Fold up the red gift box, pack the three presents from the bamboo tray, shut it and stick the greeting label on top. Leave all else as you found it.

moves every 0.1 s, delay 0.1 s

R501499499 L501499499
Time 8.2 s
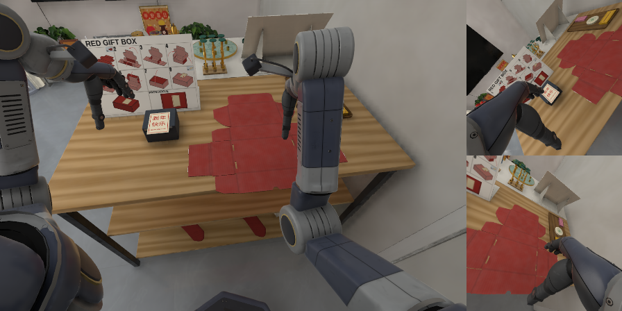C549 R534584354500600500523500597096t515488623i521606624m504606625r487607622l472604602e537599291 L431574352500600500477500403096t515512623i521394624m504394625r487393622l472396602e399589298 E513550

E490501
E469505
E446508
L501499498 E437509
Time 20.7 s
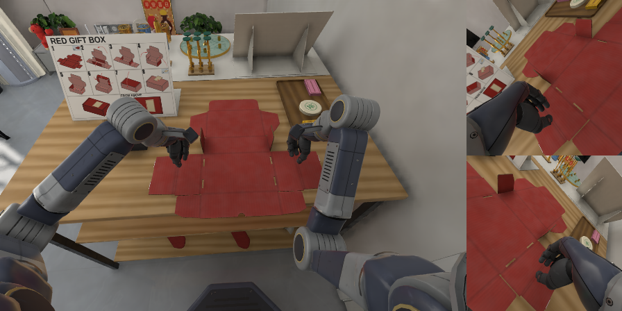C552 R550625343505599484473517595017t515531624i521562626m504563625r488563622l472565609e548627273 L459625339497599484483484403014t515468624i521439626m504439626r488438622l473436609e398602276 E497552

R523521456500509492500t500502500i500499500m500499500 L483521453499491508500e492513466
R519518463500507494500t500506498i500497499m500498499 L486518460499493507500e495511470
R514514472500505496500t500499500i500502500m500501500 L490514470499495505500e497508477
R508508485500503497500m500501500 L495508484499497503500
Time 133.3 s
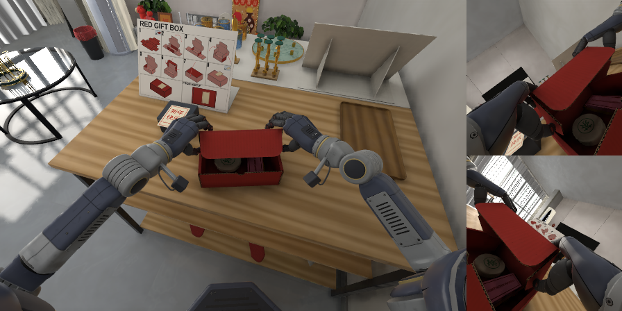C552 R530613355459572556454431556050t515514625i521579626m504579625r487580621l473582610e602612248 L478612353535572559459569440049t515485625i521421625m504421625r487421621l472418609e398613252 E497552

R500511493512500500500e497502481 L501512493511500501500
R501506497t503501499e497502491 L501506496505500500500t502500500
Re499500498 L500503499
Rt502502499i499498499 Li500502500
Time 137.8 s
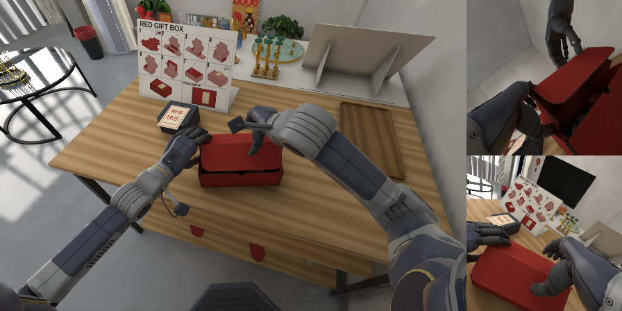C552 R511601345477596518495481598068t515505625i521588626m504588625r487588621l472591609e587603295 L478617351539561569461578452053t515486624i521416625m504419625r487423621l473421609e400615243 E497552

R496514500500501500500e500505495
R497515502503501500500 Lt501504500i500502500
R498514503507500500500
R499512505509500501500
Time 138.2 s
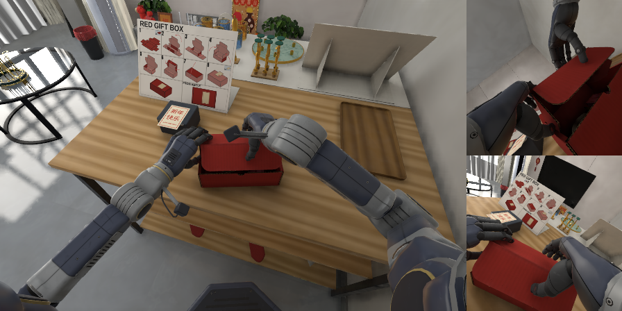C552 R510607346477595521496478597069t515505625i521588626m504588625r487588621l472591609e587607290 L478617351539561569461578452054t515486624i521416625m504418625r487423621l473421609e400615243 E497552

R500509507509500501500
R500509505506500500500t499501500
R500510501501500500500
R500507500
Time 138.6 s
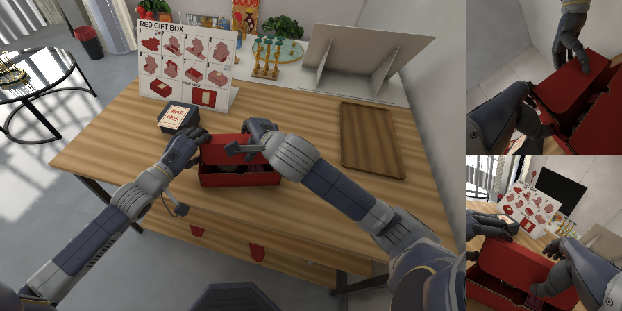C552 R509611349476592530496468595069t516504625i521588626m504588625r487588621l472591609e587611285 L478617351539561569461579452054t514486624i521416625m504418625r487423621l473421609e400615243 E497552

hold
R500500499
Rt499502500
hold
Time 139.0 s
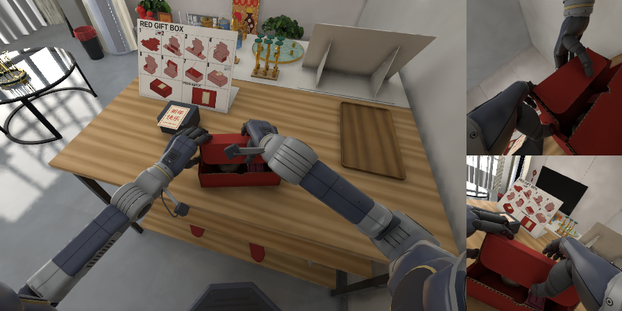C552 R509613349476593529496469595069t515504625i521588626m504588625r487588621l472591609e587611284 L478617351539561569461578452054t514486624i521416625m504418625r487423621l473421609e400615243 E497552

hold
R501504499t500501500i500502500m500501500r500502500l500501500
R502509498
R503512498498500500500
R503513498495500499500t500497500i500503500m500504500r501504500l500504499e502500498
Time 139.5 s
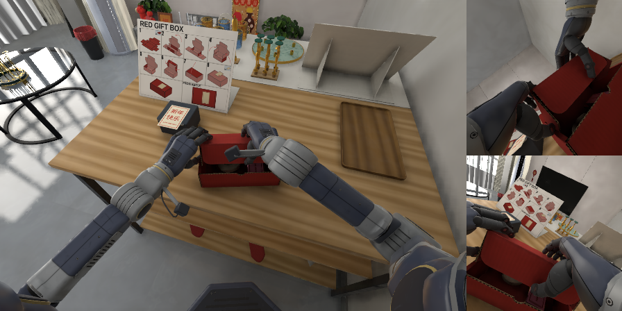C552 R509614348476593529496469595070t515504624i521590626m504590625r487590621l473591609e588613282 L478617351539561569461578452054t514486624i521416625m504418625r487423621l473421609e400615243 E497552

R502514497491500499500t499496499e501496505 Lt501508500i500495500m500494500r500489500l500491500
R501513497487501500500r500503501e499494510 Lt501511500m500493500l500488500
R501511496486501500500i500501499 Lt501512500r500490500
R501510496485500499500t500498500i500502499m500499500r500502501l500502499 Lt501514500
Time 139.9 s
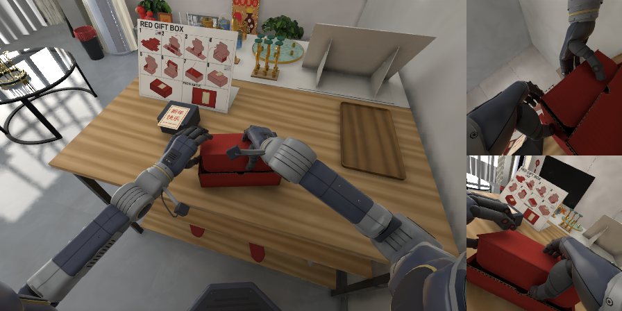C552 R510619347477595519496479598079t515500624i521593626m504596625r488594621l472594607e588612283 L478617351539561569461578452057t514486624i521413626m504414625r487415622l473413609e400615243 E497552

R500509496485500499500i500502500m499498501 Lt501515500
R500508497485500499500m499497501r499500500 Lt501516499
R500507497486500500500t500500501m499496501r499499500l500500501 Lt502517499
R500506496489500500500m499494501r499498500 Lt502518499
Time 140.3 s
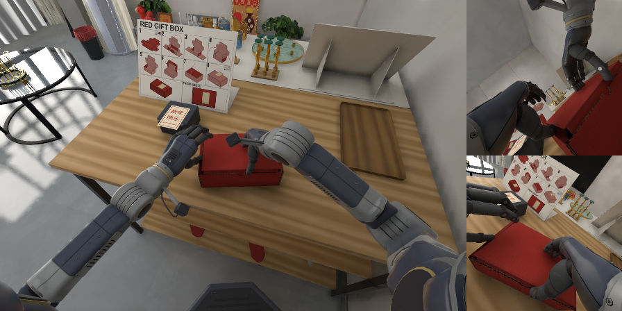C552 R510622346478598498496501600084t515498624i521595626m504599625r488597622l472596606e586608290 L478617351539561569461579452062t514488624i521412625m504411625r487411622l473409609e400615243 E497552

R500504496493500500500m499494501 Lt502518499
Rt501501500m499493501r500498500 Lt502519498
Rm499491501 Lt502520498
Rm498490501r500498500l500502499 Lt503521497
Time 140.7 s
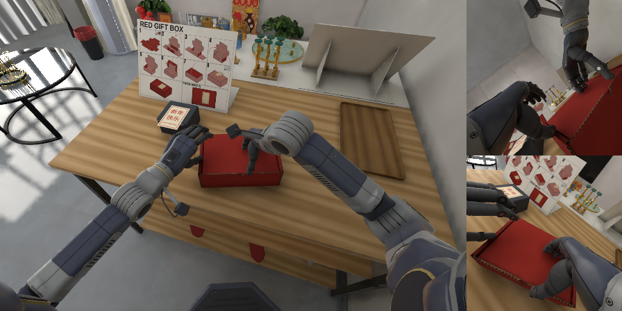C552 R510622345478597493496506600083t515499624i521595626m505599625r487596622l473594607e585607291 L478617351539561569461579453063t514490624i521412625m504411625r487411622l473409609e400615243 E497552

Rm498489501r500498500 Lt503522497
Rm498489501 Lt503523497
R500504497t500504500i500497500m499492501r500495500l499495502 L499504499t502512499i500504500m500504500r500504500l500505501
R500499497t500512500i500489500m500487500r500488500l499487502 L494500498t501498500i500512500m500512500r500512500l500513501
R500492497t500512500m500487500r500488500 L486495498499499500500t500496500m500512500r500512500l500513500
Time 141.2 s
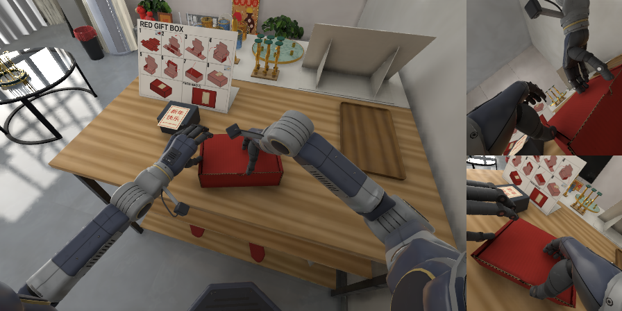C552 R511622345478597492496508600074t515503624i521591626m504592625r487590622l472588610e585607291 L477616350539561569461579452060t516491624i521416626m504416625r487415622l473415610e399615243 E497552

R502485500498496499500t500512500i500490500m500488500r500488500l500490500 L475492502500496499500t499493500i500512500m500512500r500512500l499510500
R506481503500490499500t500510500i500489500m500488500r500488500l500491499 L466492506500494498500t499491500i500512500m500512500r500512500l499510500
R512484507500483498500t500510500i500489500m500488500r500488500l500492499e514485505 L457499513500491497500t500490500i500505500m500510500r500507500l500505500
R517489510500477497500t500509500i500488500m500489500r500495500l500496500e517484502 L451505520501489496500t500490500i500506500m500505500r500505500l500504500
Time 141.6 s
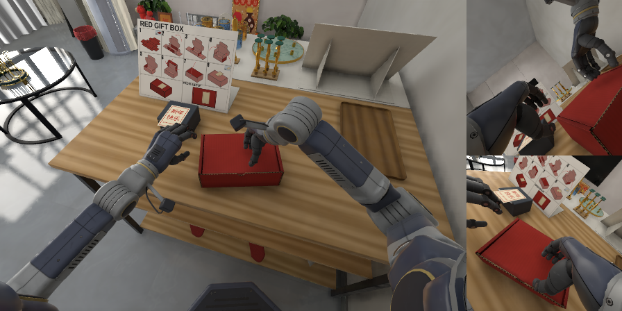C552 R513615346482598488482509598044t515517624i521576626m504576625r487574622l472574609e588602294 L463614354534561572467579449036t515482624i521431626m504431625r487430622l472428610e394611239 E497552

R520492512501473497500t500503500i500497500m500499500r500497500l500499500e516486500 L448509523501488496500t500500499i500502500m500501500r500503500l500503500
R521493512501472497500t501515497i500491498m500496499r500499500l500499500e514486500 L450511523501488496500t500492498i500508498m500503499
R521493512501471497500t500501500i500498500m500499500r500498500 L461513524501490496500t500498500i500501500m500501500
R521493511501471496500t501512497i500491498m500495499 L475515524501493498500t500497501
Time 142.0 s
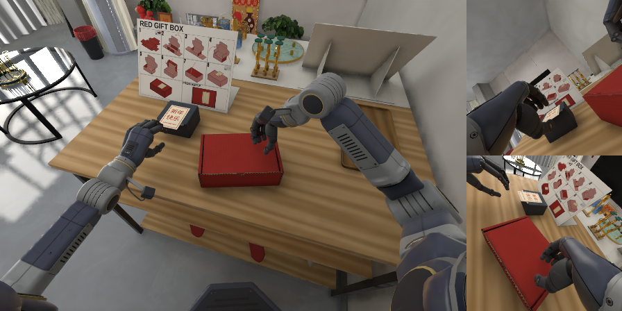C552 R521613351491598483448510585028t516527624i521569625m504571625r487571622l472572609e593597294 L443618363526558577480581446027t515476623i521436625m504434625r487433622l472431610e394610238 E497552

R521494511501471496500t499496501i500502500m500499500 L490518524500496499500t500499501
R520494511501471497500i500502500 L501518522t500493499i500504499m500502500
R520493512502471497500m500501501 L505513514t502481494i500510497m500505498
R521493511502471496500 L503507507t500499500i500499500m500499500
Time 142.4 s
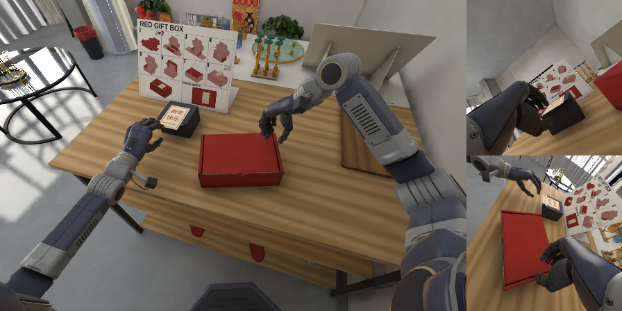C552 R532610357505599484415513551029t515525624i521569625m504569625r487570622l472572609e595589298 L440626374524558578484582444016t516468623i521438624m504436625r487433622l472431610e398614246 E497552

R521493510501471496500 Lm500498500
R519493509501472496500 Lm500497501
R516494509501476497500e495479513
R513496507501482498500
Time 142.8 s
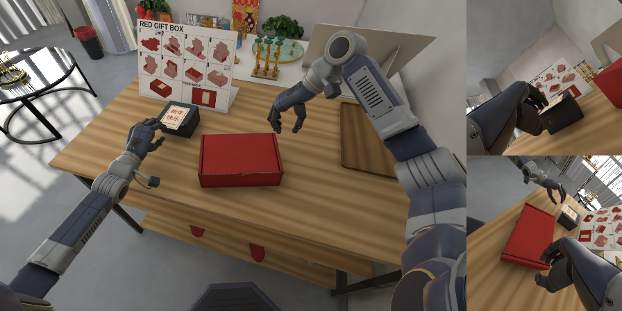C552 R540607361515598489403517517030t515525624i521569625m504570625r487570622l472572609e593583303 L440627374523558578484582445023t515472624i521434625m504434625r487433622l472431610e398614247 E497552

R507498503501491499500
hold
hold
hold
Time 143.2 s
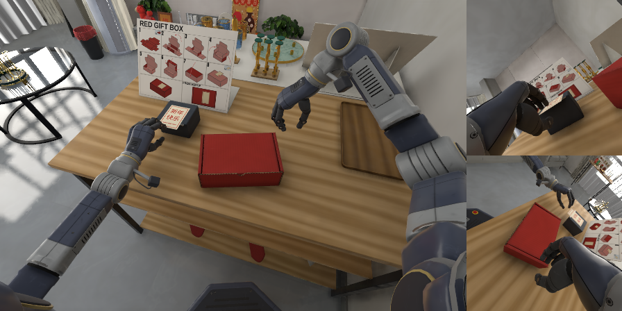C552 R542606363517598492402518505030t515525624i521569625m504570625r487570622l472572609e592578306 L440627374523558578484582445024t515472624i521433625m504434625r487433622l472431610e399614247 E497552

hold
R501500499 L500499499
R501500498
hold
R500500498500499500500
R500499499
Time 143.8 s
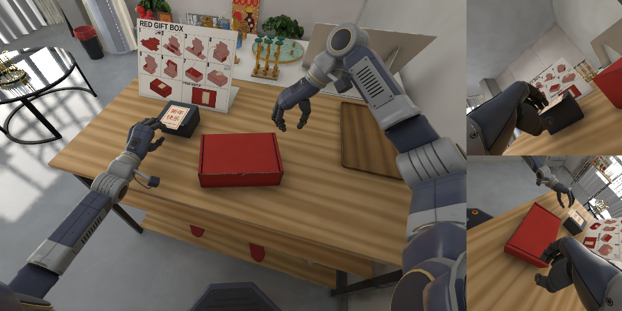C552 R542606362517598492402518505030t515525624i521569625m504570625r487570622l472572609e593578305 L440626374523558578484582445024t515472624i521433625m504434625r487433622l472431610e398614247 E497552

L501499499
L502499502
L503499509
L505500515
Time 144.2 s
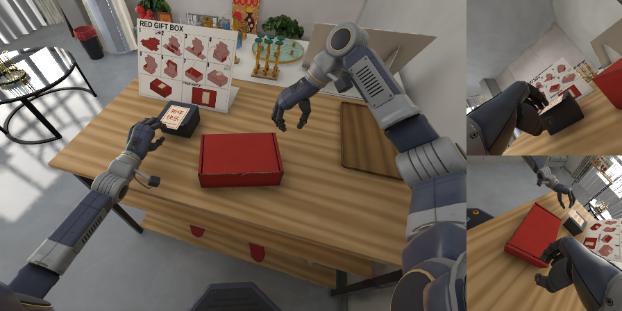C552 R542606362517598492402518504030t515525624i521569625m504570625r487570622l472572609e593578306 L441626376523558578484582445024t515472624i521433625m504434625r487433622l472431610e399614249 E497552

L506500519
L506500517t500495500i500505500m500504500r500505500l500506500
L504500512
L502499507i500505500m500504500r500505500l500506500
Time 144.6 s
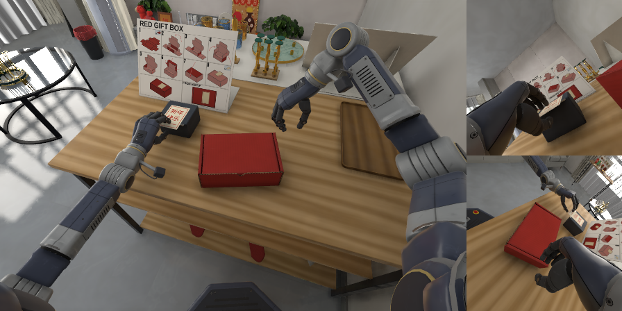C552 R542606362517598492402518505030t515525624i521569625m504570625r487570622l472572609e593578305 L443627383524558578484582444020t515470624i521435625m504435625r487436622l472434610e401614256 E497552

L501499504t500496500i500505500m500505500r500505500l500506500
Lt500497500i500505500r500505500l500506500
R500500499 Lt500497500i500505500m500505500r500505500l500506500
L500499499t500496500i500506500m500505500r500505500l500506500
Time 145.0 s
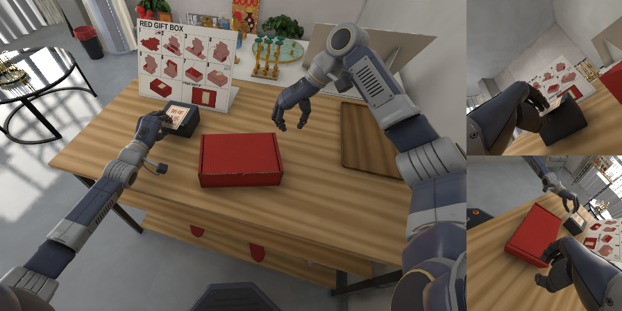C552 R542606362517598492402518505030t515525624i521569625m504570625r487570622l472572609e593578305 L443627385524558578484582445010t515466624i521441626m504440625r487441622l472441610e401615258 E497552

Lt500496500i500506500m500505500r500505500
Lt500496500i500506500m500505500r500505500
Lt500495500i500501499m500501500
Lt500496499i500504498m500501499r500505500l500504500
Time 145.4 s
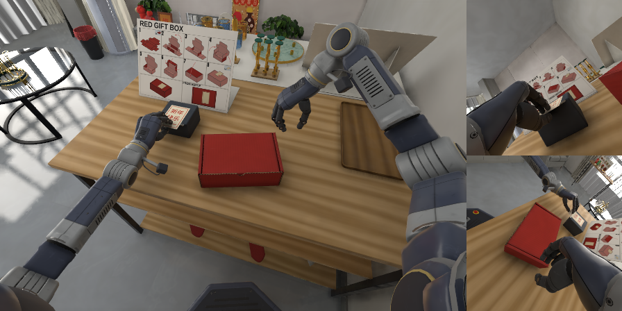C552 R542606362517598492402518505030t515525624i521569625m504570625r487570622l472572609e592578306 L443626385524557578484582445004t515464625i521446627m504445626r487447622l472446610e401615258 E497552

Lt501490496i500506497m500502498
Lt501486495i500510497m500504498r501503499
L500501500500500500500t502485494r501505498
Li499509497
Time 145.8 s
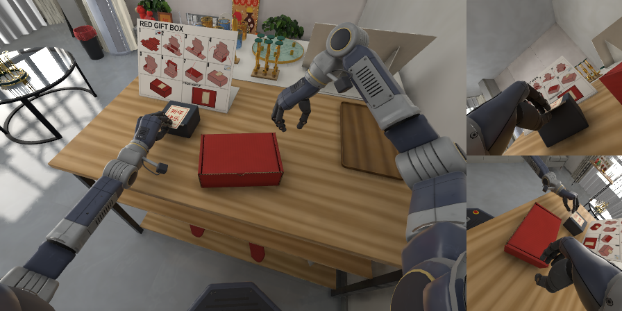C552 R542606363517598492402518505030t515525624i521569625m504570625r487570622l472572609e592578306 L443626385523557579484582445000t515461624i522447626m504446625r487448623l472450610e401615258 E497552

Lt501488496m500503499r501505498
Lt501489496
L500499499
L500494498
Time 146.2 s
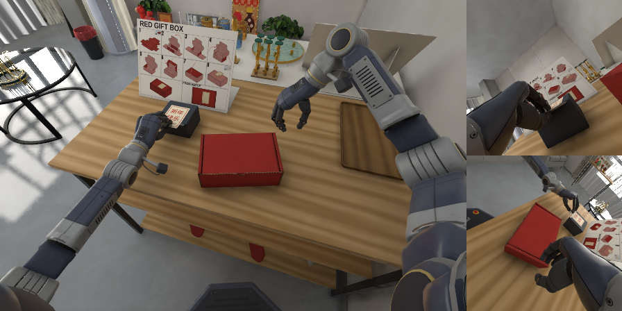C552 R542606363517598492402518505030t515525624i521569625m504570625r487570622l472572609e592578306 L443626385523557579484582446000t515461624i521447626m504447625r487449622l472450610e401615258 E497552

L500486497
L499477494
L497471490
L496467487
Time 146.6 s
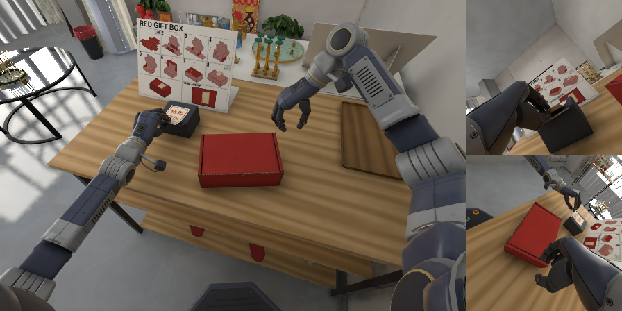C552 R542606362517598492402518505030t515525624i521569625m504570625r487570622l472572609e593578305 L443619384523557579484582445000t515459623i521448625m504447625r488453621l472450610e399613256 E497552

L499467485500499500500i499508497m501503499
L504469483
L516475481500498500500
L532484480500495499500
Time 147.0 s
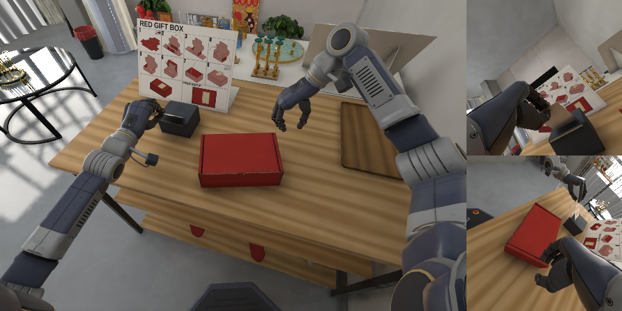C552 R542606362517598492402518505030t515525624i521569625m504570625r487570622l472572609e593578305 L443607378523557579484582445000t515459623i521448625m504447625r488453621l472450610e398613253 E497552

L544491480500493498500
L547495481500493498500
L547498482500493499500
L545500482500493499500
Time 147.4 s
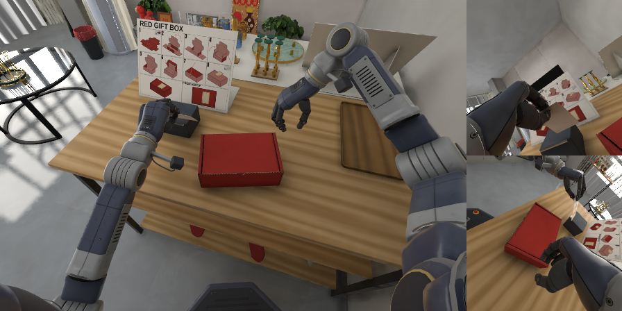C552 R542606362517598492402518505030t515525624i521569625m504570625r487570622l472572609e592578306 L459602370517557580491582444000t515459623i521449625m505447625r488453621l472450610e425629248 E497552

L544501482500493499500
L547500482500492499500
L551498481500492499500
L553496480501492498500t501491497m500504498e495496534
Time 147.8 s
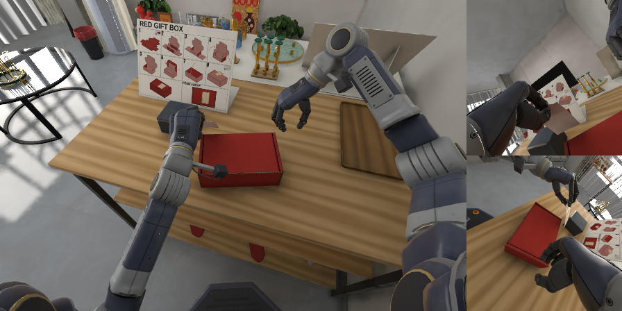C552 R542606363517598492402518505030t515525624i521569625m504570625r487570622l472572609e592578306 L482603362508558581500581442000t515459623i521449625m505447625r488453621l472450610e440631248 E497552

L553496480501492498500e499492546
L549498482501492499500
L543502483500493499500
L530506487500495499500
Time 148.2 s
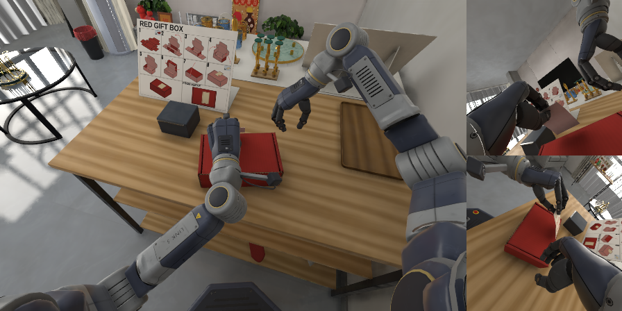C552 R542607363517598492402518505030t515525624i521569625m504570625r487570622l472572609e592578306 L504602354499557582509582444000t515459623i521449625m504447625r488453621l472450610e443628266 E497552

L516508492
L506506497
hold
hold
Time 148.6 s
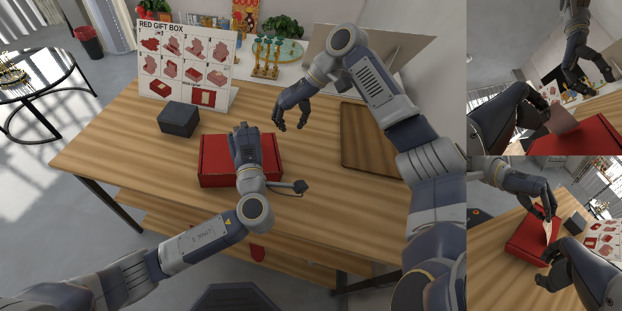C552 R542607362517598492402518505030t515525624i521569625m504570625r487570622l472572609e592578306 L511604351497557582511582444000t515459623i521449625m504447625r488453621l472450610e445627269 E497552

hold
hold
hold
L498500498
hold
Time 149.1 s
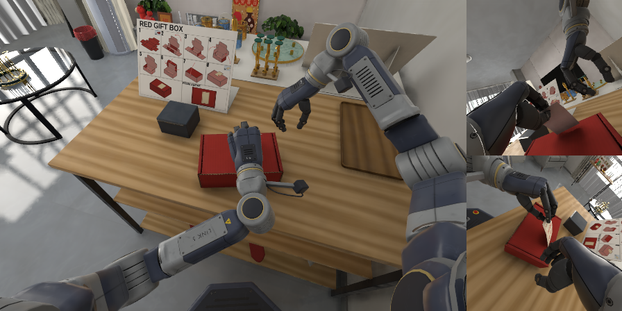C552 R542607362517598492402518505030t515525624i521569625m504570625r487570622l472572609e592578306 L510605351497557582511582444000t515459623i521449625m504447625r488453621l472450610e445627269 E497552

hold
hold
L499506499500498500500
R498500499 L499513498500497500500
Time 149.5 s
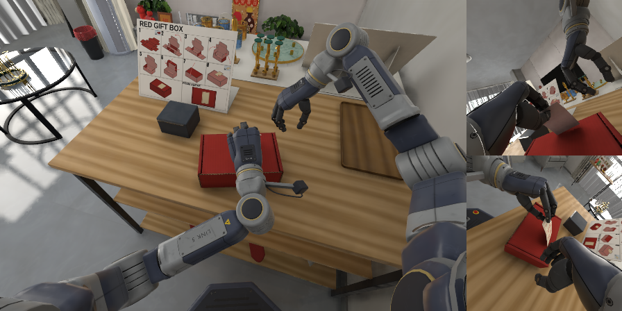C552 R542607363517598492402518505030t515525624i521569625m504570625r487570622l472572609e592578306 L510605351497557582511582444000t515459623i521449625m504447625r488453621l472450610e445627268 E497552

R494501499 L500516494500497500500
R486504500 L500518490
R469510501 L500519488
R455515502 L499519489
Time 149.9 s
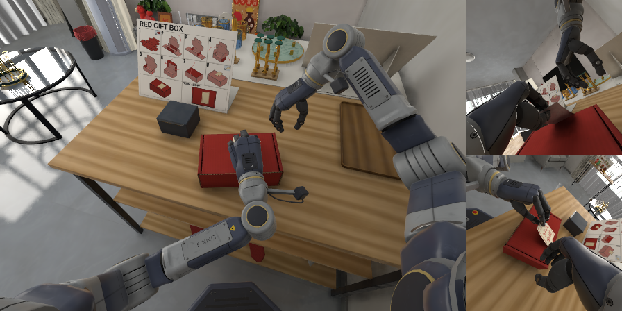C552 R538608363517598492402518505030t515525624i521569625m504570625r487570622l472572609e588580307 L510613349494557582513582444000t515459623i521449625m504447625r488453621l472450610e445628264 E497552

R453516500500501499500 L499517491
R458515498e479504509 L499515493
R467514497e485502506 L500509496
R476512496e488505503
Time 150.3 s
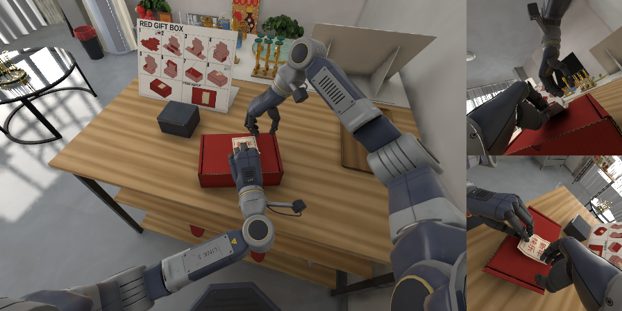C552 R521614363518598491402519505030t515525624i521569625m504570625r487570622l472572609e581581311 L511619345494557582513582444000t515459623i521448626m504447625r488453621l472450610e445629261 E497552

R486512497e493507500 L499501499t502492498i499509497m500504498
R494513498
R499512498
R500510498 Lt502490497m500504498r500502499l500501500
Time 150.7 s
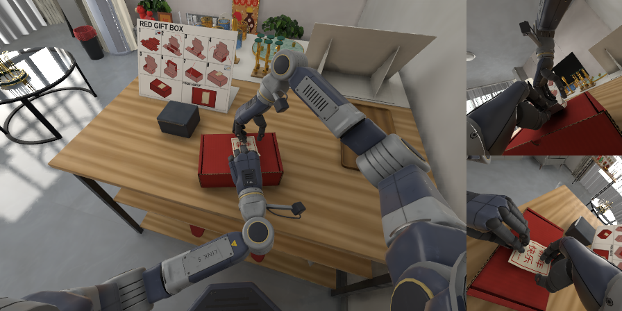C552 R514620363518598491402518505030t515525624i521569625m504570625r487570622l472572609e578584311 L510620345494557582513582444000t515459624i520449626m504447625r488452621l472450610e444630260 E497552

R500507494
R502506490
R502506486
R502505485i501502501m500503501
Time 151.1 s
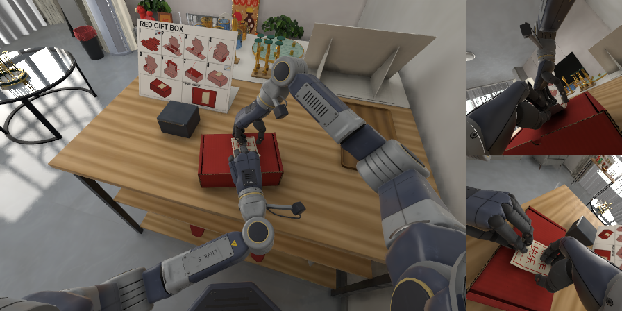C552 R514622361517598493402517506028t515525624i520568624m504567624r487570622l472572609e579586310 L510620345494557582513582444000t516460624i520449626m504448625r488452621l472451610e444630260 E497552

R502505486
R501505488i501504502m500504502
R500505492i501505502
R501505495i501506502 Lt501488496i500507497m500503499
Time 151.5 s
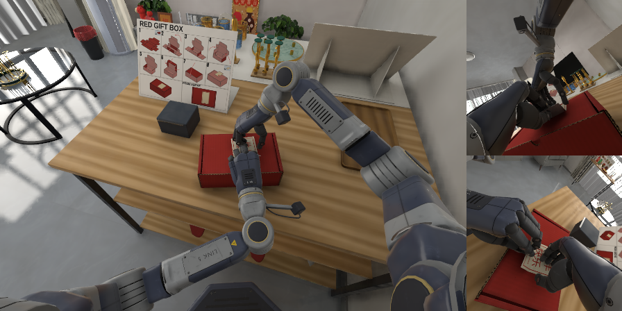C552 R514622356517598493402517506028t515525624i521566625m504568624r487570622l472572609e581589308 L510620345494557582513582444000t516461624i520450625m504448624r487450622l472451610e444630260 E497552

Rm500504502
Ri501507501m500505502
Ri501507501 Lt500491497i500505498m500502499r501504498
R500506497i501508501 L500498500t500497499i500502500m500501500r500501499
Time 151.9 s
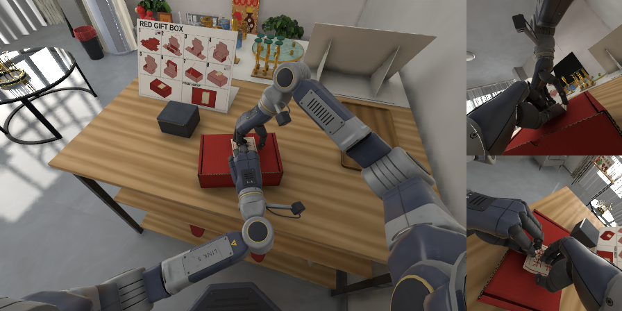C552 R514622356517598493402517506028t515525624i521567625m504568625r487570622l472572609e581589308 L510620345494557582513582444000t516461624i521450625m504449625r487449622l472451610e444630260 E497552

R500507498 L499496501t500501500i500499500m500499500r500499500l500499500
R500507499m500505503 L499495501t500502500i500498500m500498500r500498500l499498500
R500508500i501508501 L499494501t500503500i500495501m500496500r500497500l500496500
R500508501 L499495500t500503499i499495500m500495500r500495500l499495500
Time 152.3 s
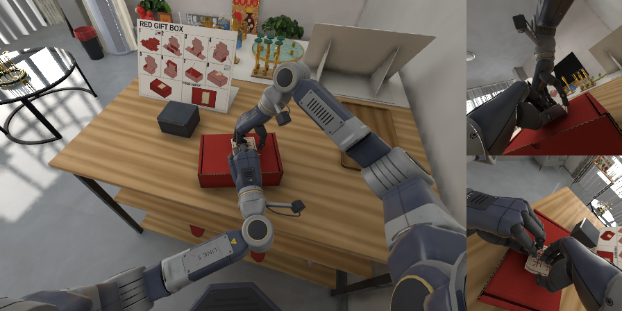C552 R514623357516598493402517506028t515524624i521567625m504568624r487570622l472572609e581589308 L510619346494557582513582444002t516465625i521449625m504447625r487448622l471450610e444629262 E497552

R500509502i501509501 L499496500t500504499i500490500m500493500r500490500l500488500
Ri500509502m499508504 L500497497i500493499m500494500l500491500
Ri500510502m499509504 L500498494t499500498l501493500
R502508502m499510504 L500499491t499497498i500498500r500499499l501496500
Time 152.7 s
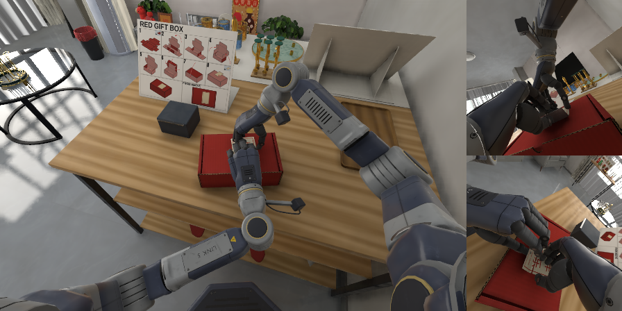C552 R514623357516598492402517505027t515524624i522567625m505566624r488569621l472572609e581588309 L510618346494557582513582444019t516474625i521440625m504440625r487438622l471439610e444629262 E497552

R502509503i500511502 L500498488t499494498
R501509504m499511504 L501496485t498492498
R501509504i499511502 L501495482t498491498
R502509503m499511504 L502495481t498492498
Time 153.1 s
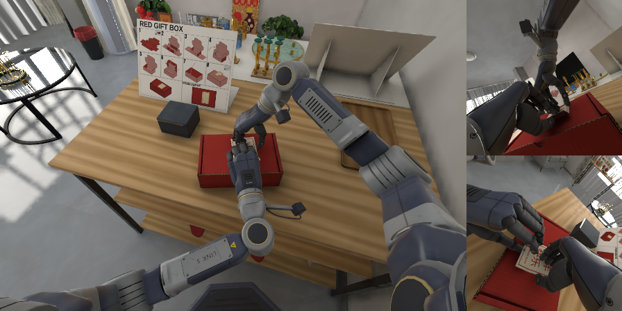C552 R514622357516598492401516505029t515524624i522569625m504567625r487570622l472572609e580588308 L510618343494557582513582444020t516474625i521439625m504439625r487438621l472436610e444630259 E497552

R502510503m498511504 L502496483t499491497
Rm498511504 L502496484
Ri499507501 L502496485t499491497
Ri499506501 L502496488t500492498
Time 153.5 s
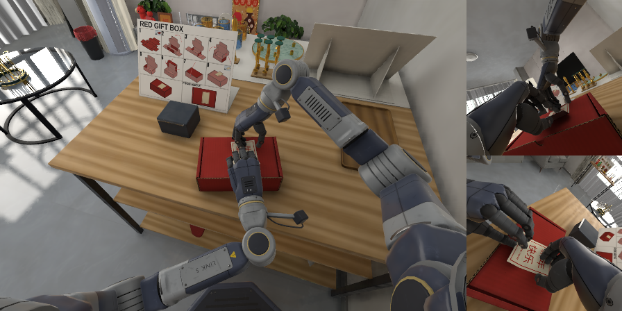C552 R514622358515598492401516505031t515524624i521572626m504569625r487570622l472572609e580588309 L510618338494557582513582444017t514471624i521439625m504439625r487438621l472436610e444631256 E497552

Rm499511503 Lt500492498
Ri499505500 L501498495t501497500
Ri499504500 Lt501502501
Ri499502500m500510503 Lt501504502
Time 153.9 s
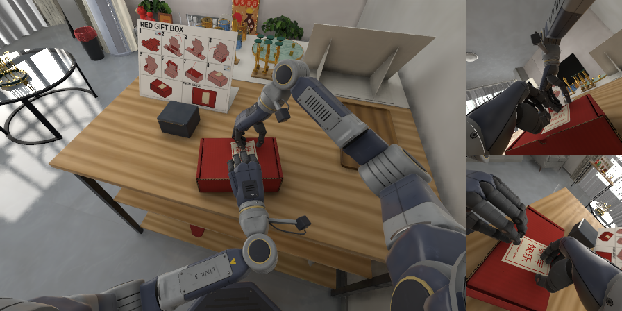C552 R514622359515599493401516505032t515524624i521573626m503570625r487570622l472572609e580588310 L510617336494557582513582444010t515464623i521439625m504439625r487438621l472436610e444631256 E497552

hold
Ri499501501 L500501502t500502501
Rm500510504 L500501503
Ri499500501
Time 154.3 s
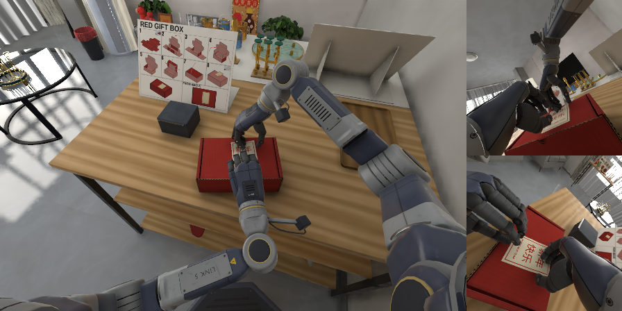C552 R514622359515599493401516505032t515524624i521572626m503569625r487570622l472572609e580588310 L510617336494557582513582444014t515468624i521439625m504439625r487438621l472436610e444631256 E497552

Rm501510504
Ri499500500
Ri499499500
R503511499m501511503 L498498500
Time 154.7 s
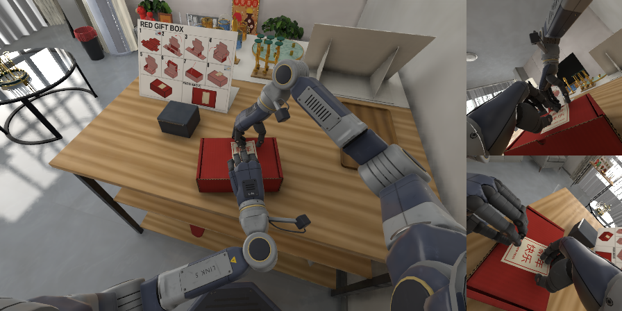C552 R514622359515599493401516505030t515524624i521571626m504569625r487570622l472572609e580588310 L511617337494557582513582444014t515468624i521439625m504439625r487438621l472436610e444631256 E497552

R503510497i500499500 L491493497
R503510495 L480489497497500499500t500506500i500494500m500494500r500494500l501494499
R502510493m500512504 L466491503492501498500t500508500i500492500m500492500r500492500l501492499
R502509491i500498500 L455494511487503497500
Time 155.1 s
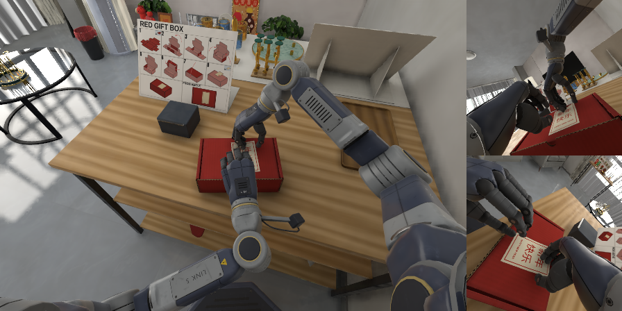C552 R514622358515599493401516506031t515524624i520571626m504569625r487570622l472572609e580588309 L502614336496562578514578439022t515472624i521434625m504434625r487434621l473432609e442632246 E497552

R502509489498501496500 L447497517484503496500
R502508489 L445499519483503495500
R501508490 L450502518484504495500
R501507490 L459505515487504496500
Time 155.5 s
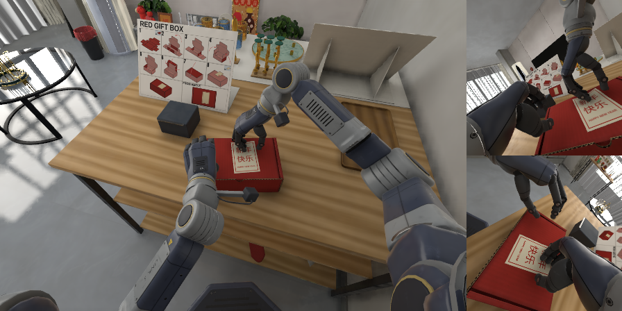C552 R514622356517598494402517508030t515524624i521569626m504570625r487570622l472572609e582589308 L480615344504580560515559421030t515476624i521431625m504431625r487431621l473428609e444632236 E497552

R501507488498500498500e503501498 L477510508492502498500
R501507486 L492514502
R501507482 L499517499
R502506478 L500517499
